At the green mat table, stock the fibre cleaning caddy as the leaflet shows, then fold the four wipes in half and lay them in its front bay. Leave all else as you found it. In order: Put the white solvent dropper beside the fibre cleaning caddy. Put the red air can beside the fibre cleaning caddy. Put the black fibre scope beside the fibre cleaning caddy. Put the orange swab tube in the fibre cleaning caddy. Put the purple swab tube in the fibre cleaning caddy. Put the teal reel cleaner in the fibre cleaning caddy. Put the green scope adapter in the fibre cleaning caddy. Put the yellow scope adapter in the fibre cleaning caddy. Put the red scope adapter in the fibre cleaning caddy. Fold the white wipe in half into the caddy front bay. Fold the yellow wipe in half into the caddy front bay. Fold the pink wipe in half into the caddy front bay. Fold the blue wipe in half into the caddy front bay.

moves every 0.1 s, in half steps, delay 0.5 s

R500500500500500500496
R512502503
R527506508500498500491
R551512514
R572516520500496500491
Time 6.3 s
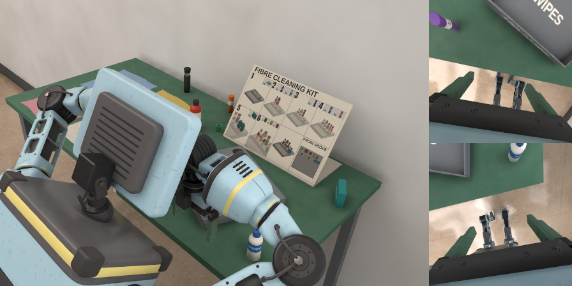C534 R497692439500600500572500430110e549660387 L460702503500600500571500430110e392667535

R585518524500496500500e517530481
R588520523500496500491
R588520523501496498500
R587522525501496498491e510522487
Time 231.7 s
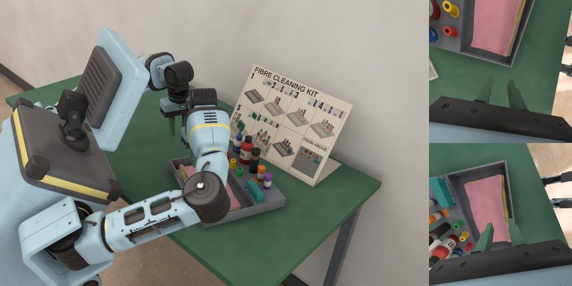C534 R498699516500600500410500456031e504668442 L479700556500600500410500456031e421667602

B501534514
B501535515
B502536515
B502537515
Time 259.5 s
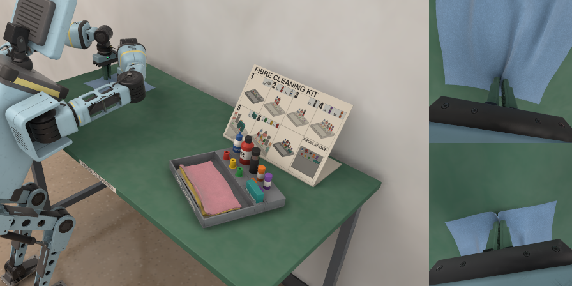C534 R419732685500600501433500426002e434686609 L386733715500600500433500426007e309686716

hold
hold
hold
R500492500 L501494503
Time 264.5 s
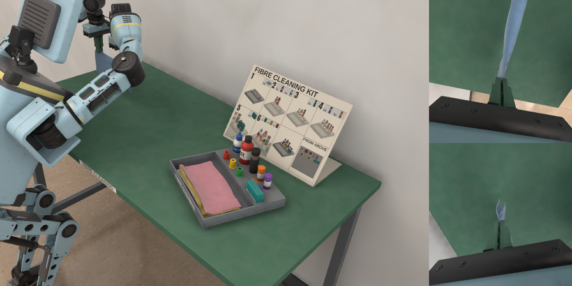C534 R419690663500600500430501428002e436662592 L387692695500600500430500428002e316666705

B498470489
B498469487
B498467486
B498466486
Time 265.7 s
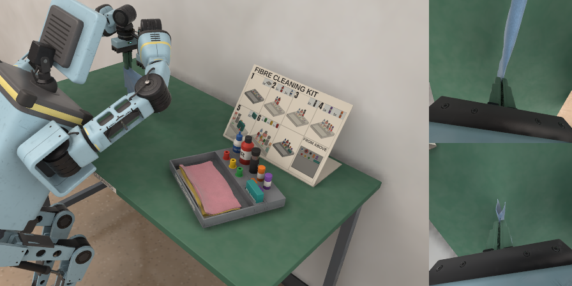C534 R452690623500600500423501436002e461662552 L424691657500600500423500436002e353666676

B497460484
B498460483
B498461484
B497460484
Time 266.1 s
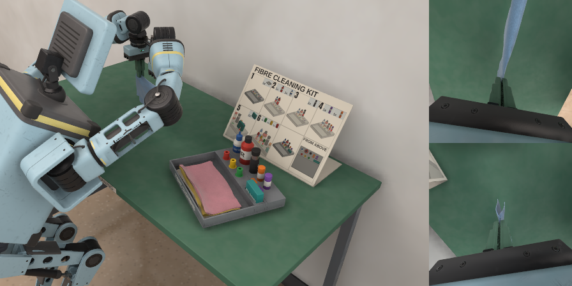C534 R466690603500600500420501440002e471662533 L439691639500600500420500440002e369666662

B497461484
R498500499 B497461484
B497461485
B498462485
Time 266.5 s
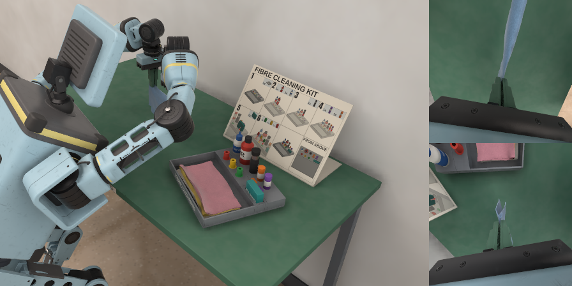C534 R481690580500600500417501444002e483662507 L456692617500600500417500444002e389666642

B498464485
B497465486
B497465486
B498467486
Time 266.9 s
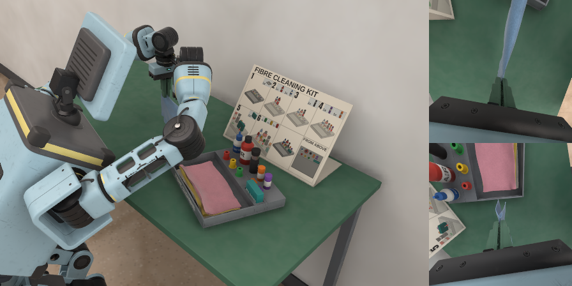C534 R491690561500600500415501448002e489662491 L468691600500600500415500448002e400666629

B498468487
B498469488
B498471489
B498473489
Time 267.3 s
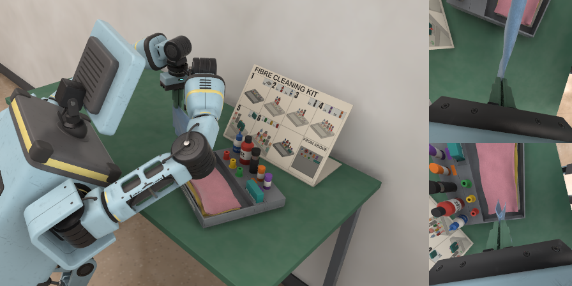C534 R500690542500600500412500452002e495662471 L479692581500600500412500452002e413666613

L499500502 B499475489
B499476490
B499478491
B498480492
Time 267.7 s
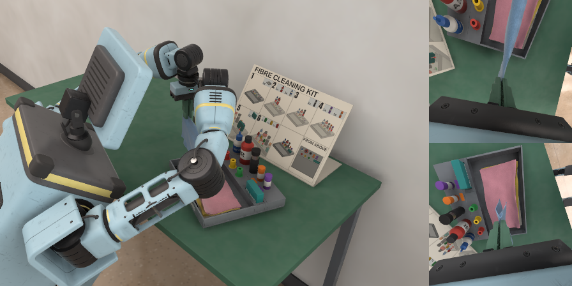C534 R509690522500600500410501456002e502662449 L490691562500600500410500456002e426666595

B499482493
B499484494
B499486495
B499489495
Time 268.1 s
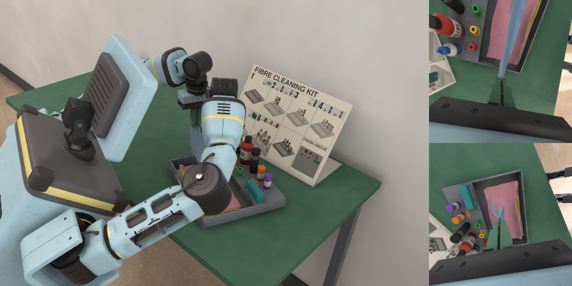C534 R515690508500600500409501458002e505662436 L497692549500600500409500458002e434666584

B500491496
B500493497
B500496498
hold
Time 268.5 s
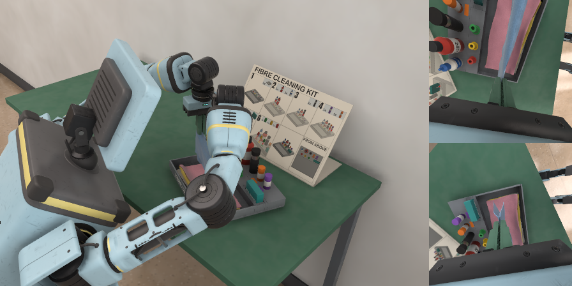C534 R518690500500600500408501460002e507662429 L500692541500600500408500460002e438666578

hold
hold
hold
hold
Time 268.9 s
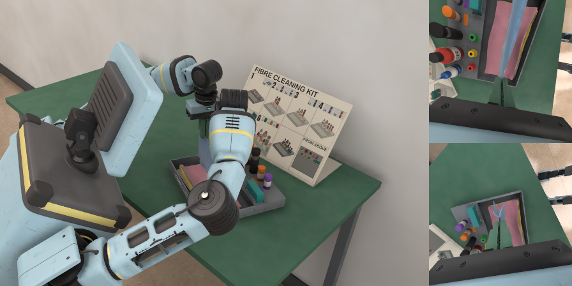C534 R520690495500600500408501461002e508662423 L503692536500600500408500461002e441666573

hold
hold
R503500503 L503500503
R508500508 L508500508e496492498
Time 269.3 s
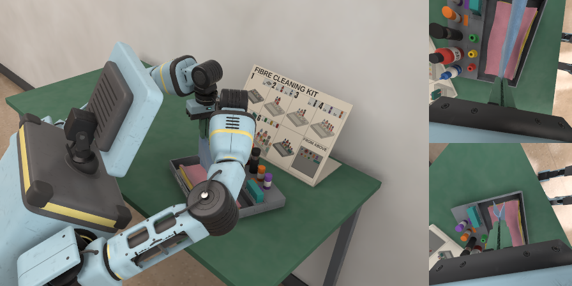C534 R520690495500600500408501461002e508662423 L503692537500600500408500461002e441666573

R513502515 L513500515e495486496
R518502519 L517500521e498488495
R519502521 L519502521
R521502522 L519500521
R520504520500498500500 L519502521501498498500
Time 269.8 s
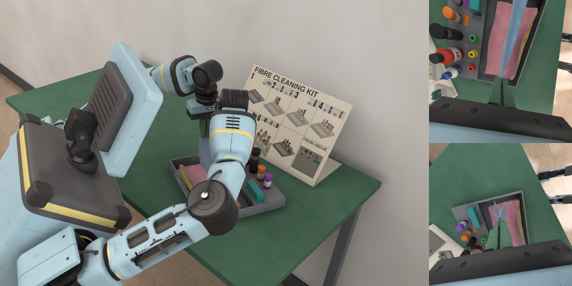C534 R520690496500600500408501461002e508662423 L503692537500600500408500461002e441666573

R520506520 L520504520
R520508520 L521508518
R519512517 L519512517502500501500
R517516512 L516516514
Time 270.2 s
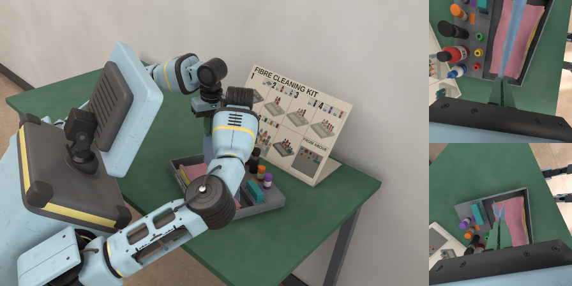C534 R524691500500600500408500461002e506662428 L507692541500600500408500461002e441664572

R516520509 L516520509
R514524508 L513524506
R509526504501500498500 L507526503501500498500
R500524500502500495500 L498524499502500495500
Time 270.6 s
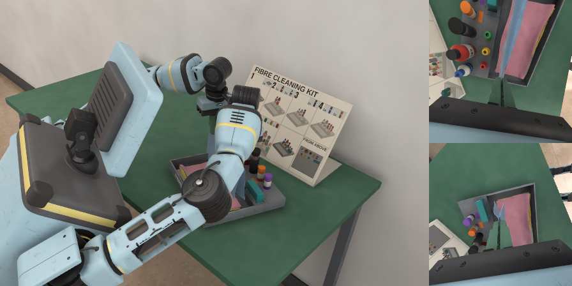C534 R528692504500600500408500460002e505664435 L511693545500600500408500460002e443665571

R489520495503500493500 L487520494503500493500
R482516492504500491500 L481514494504500491500e475500526
R480514491504500491500 L480512491502500490500
R480514491504500491500 L478512490503500488500
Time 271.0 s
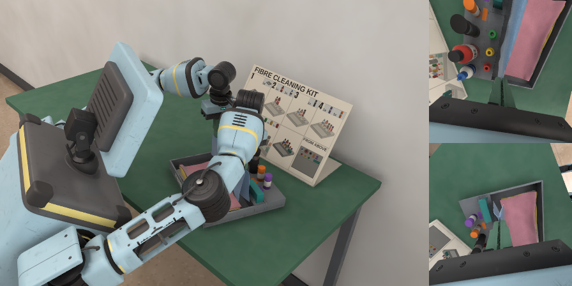C534 R531697506500600500408500460002e504666437 L514698547500600501408500460002e445668570

R480514491505500489500 L480516491505500489500
R480514491506500487500 L482516492506500487500
R482514492506500487500 L482516492506500487500
R482514492506500487500 L483514495506500487500
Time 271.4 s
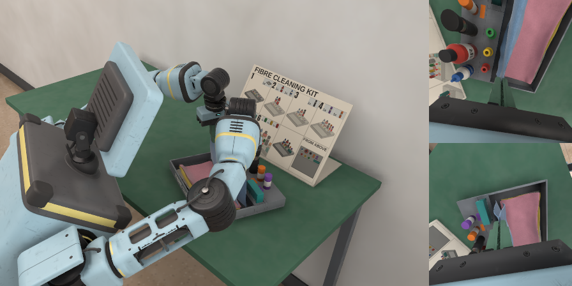C534 R528702505507600503409508460002e508667430 L511702546507600503409508460002e440669576

R482514492506500487500 L484516493506500487500
R484516493506500485500 L482516492506500487500
R482516492506500487500 L482516492506500487500
R482514492506500487500 L484514493506500485500
